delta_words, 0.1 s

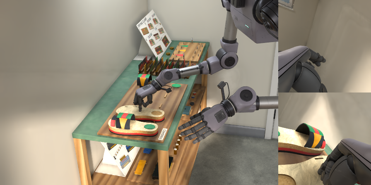R -53 953 1641, -32 94 -13, -87 -35 -36, 0, tips 21 44 80, 20 46 124, 5 43 75, -11 40 66, -27 38 60. L 134 714 1104, -80 53 28, 41 14 90, 96, tips 15 12 123, 26 -105 124, 5 -106 125, -16 -106 122, -40 -102 103. Base. Camera 1010, -3 46 89, 100 6 0

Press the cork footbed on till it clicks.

R right 1 up 10 away 1 tipaway 0t500500500i500504501m500500500r500499501l500500500 L right 0 B500500500
